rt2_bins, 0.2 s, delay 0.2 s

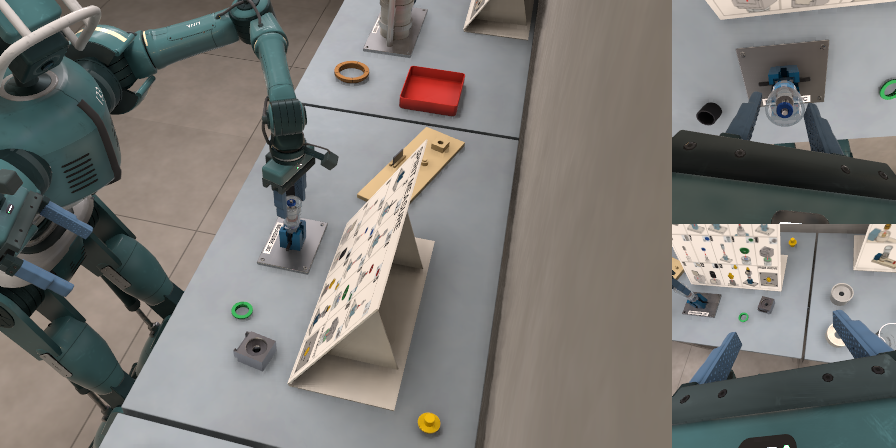R 285 -323 343, 72 17 -67, 29 -95 8, 110. L 471 97 117, 1 -1 -100, -32 -95 0, 52. Base. Camera 818 -903 1092, -18 69 -70, 97 25 1

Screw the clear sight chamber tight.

0 128 128 128 128 128 128 0 128 128 128 128 128 211 135 128 128 128
